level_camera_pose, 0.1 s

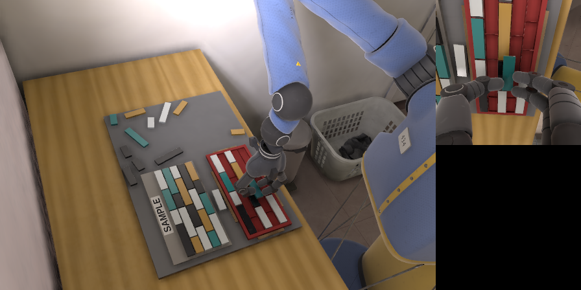R 208 985 664, -1 100 0, 92 1 39, 14, tips 0 -20 159, 15 17 161, -15 17 161. Base. Camera 1033, 7 76 64, 100 -9 0
R552746416499600500592501539014t500500500i500500500m500500500 B500500500

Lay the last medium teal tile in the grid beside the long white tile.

R558748421501600501592499540000t500504498i500496498m500496498
